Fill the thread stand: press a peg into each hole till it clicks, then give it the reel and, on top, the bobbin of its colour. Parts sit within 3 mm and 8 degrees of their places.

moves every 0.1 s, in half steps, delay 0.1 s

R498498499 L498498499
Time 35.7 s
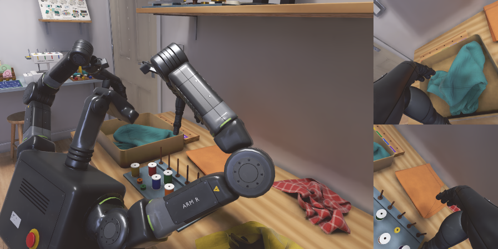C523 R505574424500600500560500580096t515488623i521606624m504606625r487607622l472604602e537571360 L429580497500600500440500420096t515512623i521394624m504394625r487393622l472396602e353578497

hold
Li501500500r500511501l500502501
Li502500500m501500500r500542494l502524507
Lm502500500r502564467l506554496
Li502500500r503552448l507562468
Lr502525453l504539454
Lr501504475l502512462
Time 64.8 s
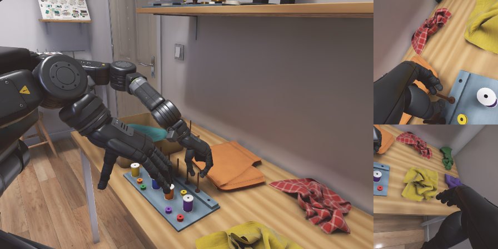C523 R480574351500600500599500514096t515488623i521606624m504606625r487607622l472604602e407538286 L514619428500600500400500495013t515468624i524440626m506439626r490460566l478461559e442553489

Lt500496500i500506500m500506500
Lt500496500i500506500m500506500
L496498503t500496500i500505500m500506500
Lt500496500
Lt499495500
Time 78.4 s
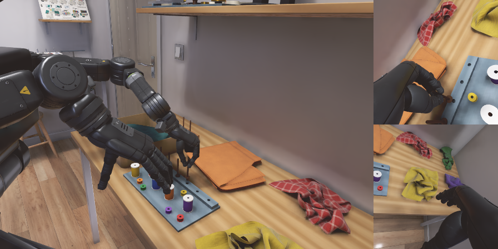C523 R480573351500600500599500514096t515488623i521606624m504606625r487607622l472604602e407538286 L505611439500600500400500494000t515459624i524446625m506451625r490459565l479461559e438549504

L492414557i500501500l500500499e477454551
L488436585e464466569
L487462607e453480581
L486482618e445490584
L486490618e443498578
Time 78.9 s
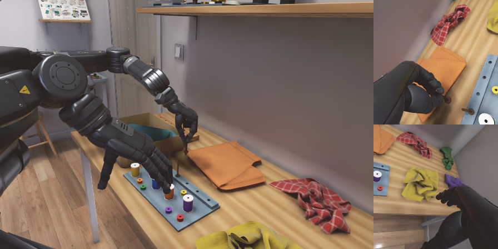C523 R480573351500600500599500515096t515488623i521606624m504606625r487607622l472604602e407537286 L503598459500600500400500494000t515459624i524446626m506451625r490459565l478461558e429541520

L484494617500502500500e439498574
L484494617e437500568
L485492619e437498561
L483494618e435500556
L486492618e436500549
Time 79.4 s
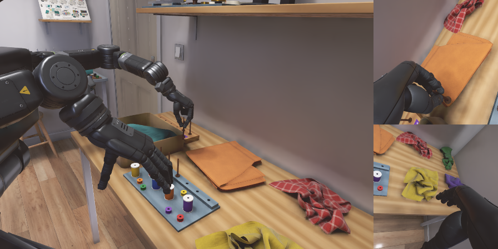C523 R480573351500600500599500514096t515488623i521606624m504606625r487607622l472604602e407538286 L500596488500600500400500495000t515459624i524446626m506451625r490459565l478461558e413541537

L486492618e440500542
L484494617e443502537
L484492617e440502535
L484494617e448504528
L486494618500502500500e453506524
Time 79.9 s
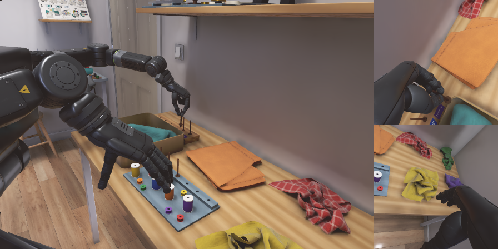C523 R480573351500600500599500514096t515488623i521606624m504606625r487607622l472604602e407538286 L496595517500600500400500495000t515459624i524446626m506451625r490459565l478461558e399542546

L486492618e460504519
L486492618e462502516
L486492618
L485500615
L485512615
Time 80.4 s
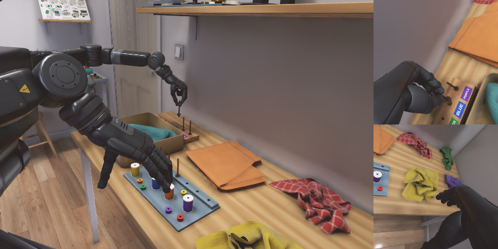C523 R480573351500600500599500514096t515488623i521606624m504606625r487607622l472604602e407537286 L493594546500600499400500496000t515459624i524446626m506451625r490459565l478461558e391543550

L487534598
L491562570
L495578538
L498576517e509522496
L499558502
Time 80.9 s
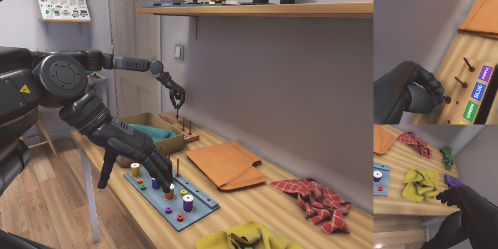C523 R480573351500600500599500514096t515488623i521606624m504606625r487607622l472604602e407538286 L491609562500600500400500496000t515459624i524446626m506451625r490459565l478461558e391549549

L498540499
L498522499
hold
L499500497
hold
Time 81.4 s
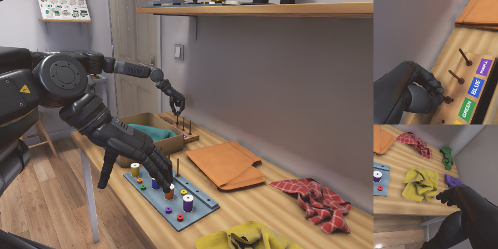C523 R480573351500600500599500514096t515488623i521606624m504606625r487607622l472604602e407538286 L491615562500600500400500496000t515459624i524446626m506451625r490459565l478461558e392550549

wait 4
L499496497
hold
hold
hold
L500502496
L499506493
L499508493500502500500
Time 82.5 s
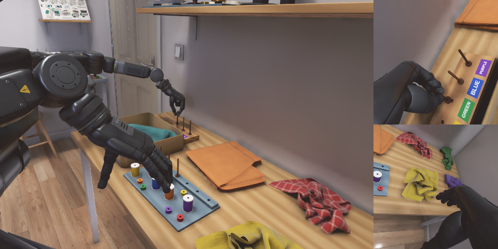C523 R480573351500600500599500514096t515488623i521606624m504606625r487607622l472604602e407538286 L491615561500600500400500496000t515459624i524446626m506451625r490459565l478461558e392550549

L497508496
L499506497
L498506499
hold
hold
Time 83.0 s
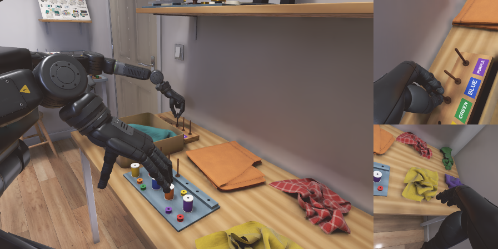C523 R480573351500600500599500514096t515488623i521606624m504606625r487607622l472604602e407538286 L491617560500600500400500497000t515459624i524446626m506452625r490459565l478461558e392551549

hold
L497500505
L494504511
L492518510
L495532504
L500540500m500498500
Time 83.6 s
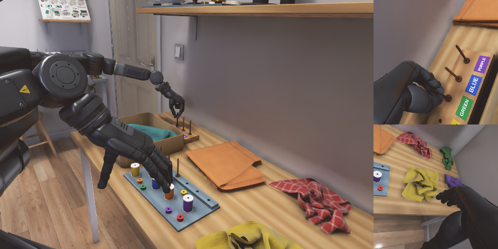C523 R480573351500600500599500514096t515488623i521606624m504606625r487607622l472604602e407538286 L490620562500600500400500497000t515458624i524446625m506452625r490459565l478461558e392553549

L500540500
L498534499
L496528500
L496524500
L496526500
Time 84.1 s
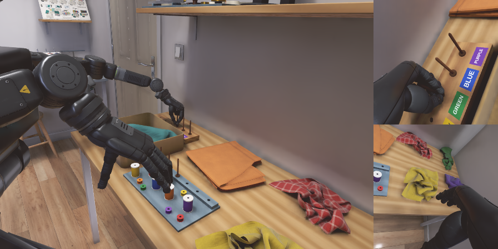C523 R480573351500600500599500514096t515488623i521606624m504606625r487607622l472604602e407538286 L490628562500600500400500497000t516458624i524446625m506450625r490459565l478461558e394556548

L494530503
L491534504
L491530504
L489526503m500501501
L492520502
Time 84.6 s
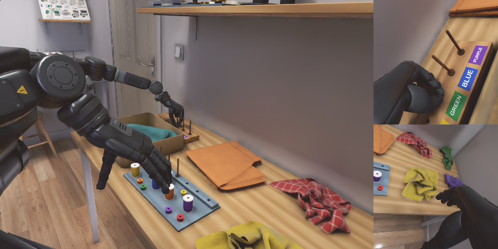C523 R479573351500600500599500514096t515488623i521606624m504606625r487607622l472604602e407538286 L491630562503600500400503497000t515458624i523448625m506451624r490459565l478461558e394558547

L495512502e503492499
L495510502
hold
hold
L493498501
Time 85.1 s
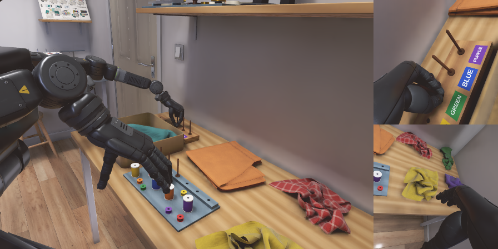C523 R480573351500600500599500514096t515488623i521606624m504606625r487607622l472604602e407538286 L491630562501600500400501497000t515458624i523448625m506452625r490459565l478461558e394556547

L495482502t500502501i500496501m500496501
L496454503t500509501i501492501m500488501r500500501l501500501
L500424500t500513501i500489500m500484501
L498402495t500512500i500490500m500485500
L499396481i499494499m500492499l500500501
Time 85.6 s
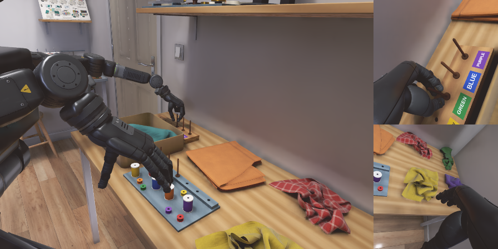C523 R480573351500600500599500515096t515488623i521606624m504606625r487607622l472604602e407538286 L490618562500600500400500497018t515469625i524436626m506437626r490459566l479461559e391552549

L502418446m500498499
L505452412e491472504
L505482387500498500500
L506492380
L506496380
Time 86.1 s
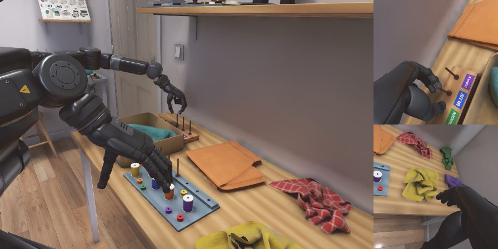C523 R480573351500600500599500514096t515488623i521606624m504606625r487607622l472604602e407538286 L491606541501600500400501496023t515472625i523434625m506434625r490459566l479461560e390546550

L505498382
L506498380
L506500380e542494482
L506500380
L508498381
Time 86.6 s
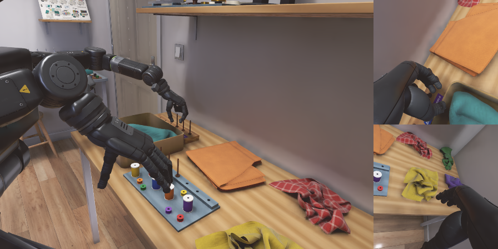C523 R480573351500600500599500514096t515488623i521606624m504606625r487607622l472604602e407538286 L493606512501600500400501496023t515472625i523434625m506434625r490459566l479461560e399545546

L507500383
L507498383500498500500
L505498382e565498456
L505498382e565496451
L504498384e568500444
